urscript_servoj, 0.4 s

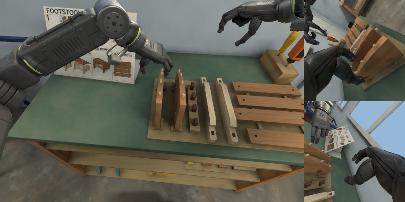R joints 121 72 -106 102 119 -46 -21, 561 -263 1047, 24 24 -94, 66 67 34, 50, tips 13 8 104, 20 70 105, 5 71 105, -8 34 56, -18 33 50. L joints 84 25 -70 97 91 -69 -30, 521 -41 956, 24 -3 -97, 11 99 0, 55, tips 13 -6 105, 20 -73 105, 5 -73 105, -8 -34 56, -18 -33 50. Torso joints 609. Base. Head -4 51. Camera 153 -8 1274, 62 -4 -79, -6 -100 0
servoj([2.1134, 1.2590, -1.8492, 1.7846, 2.0791, -0.7996, -0.3707]) # right
rq_move(98) # right
set_thumb([0.013, 0.008, 0.104]) # right
set_index([0.020, 0.070, 0.105]) # right
set_middle([0.005, 0.071, 0.105]) # right
set_ring([-0.008, 0.034, 0.056]) # right
set_little([-0.018, 0.033, 0.050]) # right
servoj([1.4641, 0.4334, -1.2162, 1.6998, 1.5815, -1.2011, -0.5321]) # left
rq_move(82) # left
set_thumb([0.013, -0.006, 0.105]) # left
set_index([0.020, -0.073, 0.105]) # left
set_middle([0.005, -0.073, 0.105]) # left
set_ring([-0.008, -0.034, 0.056]) # left
set_little([-0.018, -0.033, 0.050]) # left
set_torso([0.609])
set_base([0.000, 0.000, 0.0000])
set_head([-0.0632, 0.8831])

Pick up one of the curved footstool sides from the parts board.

servoj([2.1137, 1.2585, -1.8489, 1.7844, 2.0800, -0.7999, -0.3705]) # right
set_thumb([0.013, 0.009, 0.104]) # right
set_index([0.020, 0.070, 0.106]) # right
set_middle([0.005, 0.070, 0.105]) # right
set_little([-0.018, 0.033, 0.049]) # right
servoj([1.4806, 0.3805, -1.2503, 1.6410, 1.6048, -1.1708, -0.5986]) # left
rq_move(81) # left
